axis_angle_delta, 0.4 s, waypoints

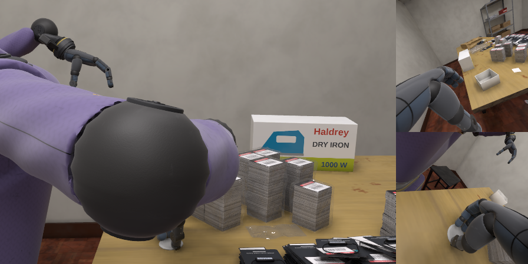R 364 -327 16, 0 0 -100, 34 94 0, 19, tips 17 18 106, 26 53 107, 7 53 107. L 568 183 213, -5 -34 -94, -79 59 -16, 83, tips 17 11 104, 26 -92 107, 7 -92 107. Camera -75 -767 326, 74 64 -21, 66 -75 1

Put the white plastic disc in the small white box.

right position: 1.2 2.5 2.6; rotation: 0.09 0.02 -1.00 1.4; gripper: 0.4; thumb: 0.1 1.5 -0.3; index: 0.0 -0.7 -0.3; middle: 0.0 -0.4 -0.2
left position: 0.0 0.0 0.0; thumb: 0.0 0.0 0.0; index: 0.0 0.0 0.0; middle: 0.0 0.0 -0.1
